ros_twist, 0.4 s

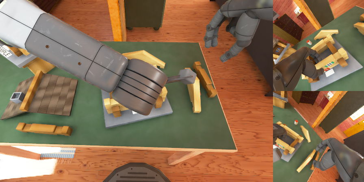R 420 -184 250, 0 0 -100, 96 27 0, 35, tips 15 22 124, 24 72 125, 6 72 125, -10 40 66, -22 39 60. L 393 10 87, 1 -1 -100, -97 -26 -1, 29, tips 15 -24 125, 24 -68 126, 7 -68 126, -10 -42 56, -22 -42 51. Base. Camera 162 0 457, 55 2 -83, 2 -100 -1

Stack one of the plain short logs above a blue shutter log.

right_twist: {linear: {x: 0.000, y: 0.000, z: 0.000}, angular: {x: 0.00, y: 0.00, z: 0.00}}
right_gripper: {position: 0.035}
right_thumb: {thumb_x: 0.000, thumb_y: 0.000, thumb_z: 0.000}
right_index: {index_x: 0.000, index_y: 0.000, index_z: 0.000}
right_middle: {middle_x: 0.000, middle_y: 0.000, middle_z: 0.000}
right_ring: {ring_x: 0.000, ring_y: 0.000, ring_z: 0.000}
right_little: {little_x: 0.000, little_y: 0.000, little_z: 0.000}
left_twist: {linear: {x: 0.067, y: 0.097, z: 0.137}, angular: {x: 0.00, y: 0.02, z: -0.21}}
left_gripper: {position: 0.054}
left_thumb: {thumb_x: 0.000, thumb_y: 0.017, thumb_z: 0.000}
left_index: {index_x: 0.000, index_y: -0.020, index_z: 0.000}
left_middle: {middle_x: 0.000, middle_y: -0.020, middle_z: 0.000}
left_ring: {ring_x: 0.000, ring_y: 0.005, ring_z: 0.011}
left_little: {little_x: 0.000, little_y: 0.001, little_z: 0.008}
cmd_vel: {linear: {x: 0.000, y: 0.000}, angular: {z: 0.000}}
